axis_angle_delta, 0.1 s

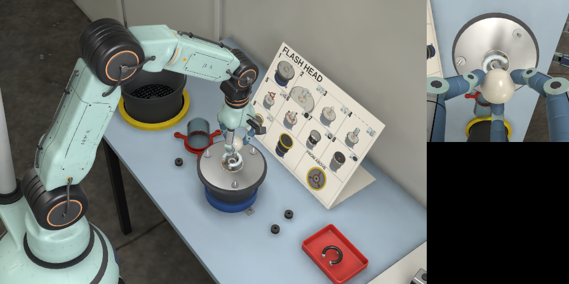R 452 -24 231, -1 -1 -100, -91 41 1, 36, tips 0 -26 146, 22 13 146, -23 13 146. Base. Camera -181 -851 1408, 37 55 -75, 83 -56 0

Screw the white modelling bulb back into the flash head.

position: 0.2 1.1 -1.3; rotation: 0.09 -0.06 0.99 4.5; gripper: 2.1; thumb: 0.0 1.6 -0.7; index: -2.1 -1.2 -1.1; middle: 2.0 -1.1 -1.0
base: 0.0 0.0 0.0
